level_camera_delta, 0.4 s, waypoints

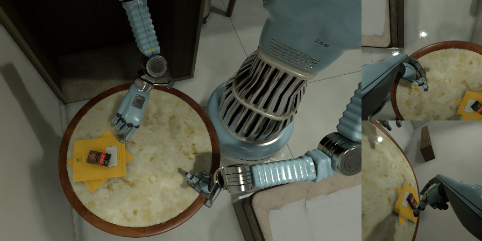R -155 872 361, -50 87 7, -16 -1 -99, 32, tips 17 50 128, 16 128 128, 7 68 82, -9 63 72, -20 61 63. L 74 909 196, -80 36 48, -31 -93 19, 32, tips 16 -65 127, 25 -113 128, 7 -114 128, -11 -114 122, -27 -117 106. Camera 1501, 4 91 41, 100 -4 0

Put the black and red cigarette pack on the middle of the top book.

done
